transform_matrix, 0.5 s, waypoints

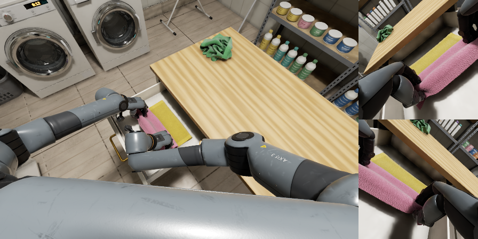R 375 112 733, -5 7 -100, 63 -77 -8, 11, tips 17 36 122, 25 64 125, 6 64 124, -14 58 121. L 523 241 731, -5 6 -100, -64 76 8, 14, tips 18 -33 123, 25 -63 124, 6 -64 125, -14 -59 122. Base. Head 5 62. Camera 115 5 1483, 47 4 -88, 9 -100 0
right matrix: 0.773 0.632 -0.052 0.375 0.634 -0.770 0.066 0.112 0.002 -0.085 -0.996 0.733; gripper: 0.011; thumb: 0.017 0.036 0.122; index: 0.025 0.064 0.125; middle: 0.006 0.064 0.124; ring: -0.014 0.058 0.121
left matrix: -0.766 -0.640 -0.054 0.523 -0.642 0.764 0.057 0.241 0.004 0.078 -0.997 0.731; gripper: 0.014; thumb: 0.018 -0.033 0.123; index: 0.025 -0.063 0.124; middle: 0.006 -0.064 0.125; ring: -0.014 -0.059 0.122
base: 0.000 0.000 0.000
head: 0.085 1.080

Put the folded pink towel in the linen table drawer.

right matrix: 0.773 0.629 -0.081 0.368 0.634 -0.767 0.101 0.120 0.002 -0.130 -0.992 0.717; gripper: 0.001; thumb: 0.020 0.060 0.112; index: 0.024 0.045 0.118; middle: 0.006 0.055 0.121
left matrix: -0.766 -0.638 -0.082 0.516 -0.643 0.760 0.092 0.250 0.003 0.123 -0.992 0.714; gripper: 0.000; thumb: 0.021 -0.061 0.111; index: 0.024 -0.046 0.119; middle: 0.006 -0.054 0.121; ring: -0.014 -0.057 0.121
head: 0.083 1.079
